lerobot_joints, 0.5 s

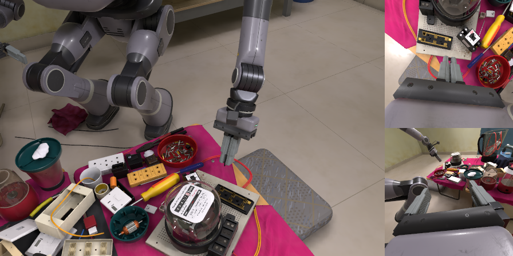R joints -17 25 -4 118 -85 64 -78, 315 -112 505, 22 95 -22, 98 -22 3, 94. L joints 5 81 -47 80 -71 24 -36, 367 556 361, 43 -11 -90, -24 -97 1, 6. Torso joints 22. Camera 886 663 948, -69 -26 -67, -31 95 -5
{"right_j1.pos": -17.2, "right_j2.pos": 25.4, "right_j3.pos": -4.4, "right_j4.pos": 117.7, "right_j5.pos": -84.6, "right_j6.pos": 64.4, "right_j7.pos": -78.1, "right_grip.pos": 100, "left_j1.pos": 5.1, "left_j2.pos": 81.3, "left_j3.pos": -47.2, "left_j4.pos": 80.3, "left_j5.pos": -71.2, "left_j6.pos": 23.8, "left_j7.pos": -36.2, "left_grip.pos": 7, "t1.pos": 21.6}

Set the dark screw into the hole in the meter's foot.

{"right_j1.pos": -17.2, "right_j2.pos": 25.4, "right_j3.pos": -4.4, "right_j4.pos": 117.6, "right_j5.pos": -84.6, "right_j6.pos": 64.4, "right_j7.pos": -78.1, "right_grip.pos": 100, "left_j1.pos": 23.8, "left_j2.pos": 65.4, "left_j3.pos": -46.0, "left_j4.pos": 57.1, "left_j5.pos": -85.3, "left_j6.pos": 37.2, "left_j7.pos": -28.9, "left_grip.pos": 6, "t1.pos": 21.6}
